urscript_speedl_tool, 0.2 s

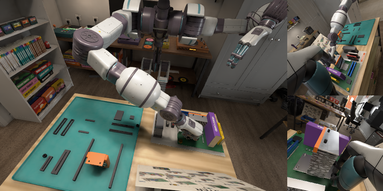R 286 635 392, 11 99 11, 93 -7 -37, 1, tips 21 43 153, 24 73 154, 9 56 79. L 516 309 656, 0 100 0, 75 0 66, 119, tips 21 12 152, 34 -127 155, 9 -129 155. Base. Camera 694, 4 67 74, 100 -7 0

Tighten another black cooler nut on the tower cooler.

speedl(in_tool([-0.001, -0.001, -0.001, -0.01, 0.00, 0.08]), a=5) # right
rq_move(254) # right
set_thumb([0.000, 0.000, 0.000]) # right
set_index([0.000, 0.000, 0.000]) # right
set_middle([0.000, 0.000, 0.000]) # right
speedl(in_tool([0.000, 0.000, 0.000, 0.00, 0.00, 0.00]), a=5) # left
rq_move(0) # left
set_thumb([0.000, 0.000, 0.000]) # left
set_index([0.000, 0.000, 0.000]) # left
set_middle([0.000, 0.000, 0.000]) # left
set_base([0.000, 0.000, 0.00])
